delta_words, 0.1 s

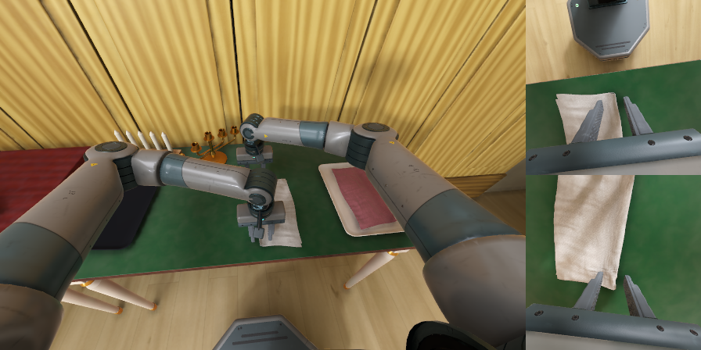R -29 605 534, 0 100 0, -99 0 -10, 45. L -5 605 287, 0 100 0, -100 0 -10, 45. Base. Camera 641, 0 73 68, 100 0 0

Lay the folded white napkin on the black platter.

R right 1 down 19 away 2 tipaway 0 L right 3 down 20 near 1 tipaway 0 B500500500
